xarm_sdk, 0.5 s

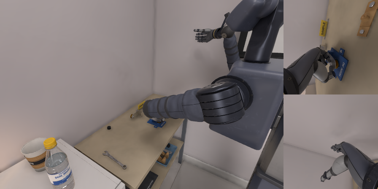R 495 -405 612, 95 30 6, 31 -91 -26, 96, tips 15 -12 123, 21 106 124, 4 106 125, -13 107 122, -28 104 102. L 510 -36 28, 12 54 -84, -99 16 -4, 3, tips 17 -33 106, 18 -60 108, 6 -43 74, -10 -40 66, -22 -39 59. Base. Camera -45 624 603, 68 -62 -39, -67 -74 -1
right.set_servo_cartesian([495.3, -405.3, 611.5, -76.3, -74.2, -85.5])
right.set_gripper_position(850)
right.move_thumb(14.9, -12.0, 123.1)
right.move_index(21.1, 105.6, 124.2)
right.move_middle(3.9, 106.3, 125.3)
right.move_ring(-12.5, 106.7, 121.6)
right.move_little(-28.2, 104.4, 102.2)
left.set_servo_cartesian([510.0, -36.1, 27.9, -177.5, 33.1, -97.6])
left.set_gripper_position(31)
left.move_thumb(17.3, -33.4, 106.3)
left.move_index(18.0, -60.2, 108.0)
left.move_middle(6.3, -43.4, 74.0)
left.move_ring(-10.1, -40.0, 65.9)
left.move_little(-21.7, -39.1, 59.5)
base.move(0.0, 0.0, 0.0)

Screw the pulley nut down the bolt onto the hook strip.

right.set_servo_cartesian([495.3, -405.7, 611.7, -76.2, -74.2, -85.7])
left.set_servo_cartesian([513.7, -37.6, 28.9, -177.5, 33.2, -117.4])
left.set_gripper_position(0)
left.move_thumb(18.2, -35.8, 104.5)
left.move_index(19.4, -55.0, 105.7)
left.move_middle(6.3, -43.4, 71.0)
left.move_ring(-10.1, -40.0, 62.9)
left.move_little(-20.7, -39.1, 56.4)
